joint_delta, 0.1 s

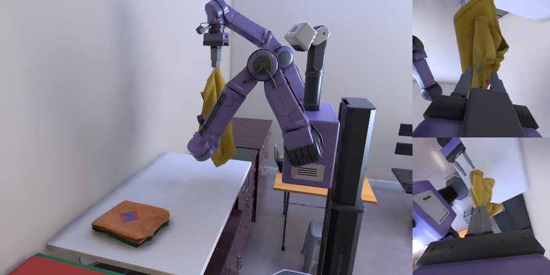R joints 161 -10 28 40 106 162 -115, 435 -44 517, 0 0 -100, 95 -31 0, 2. L joints 158 0 -5 128 123 -104 62, 422 66 248, 12 -99 -8, 99 12 0, 44. Torso joints 670. Base. Camera 99 1202 610, 28 -91 -30, -96 -29 0

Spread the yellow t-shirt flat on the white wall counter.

R501501500501501499501498 L496488529497517522489500
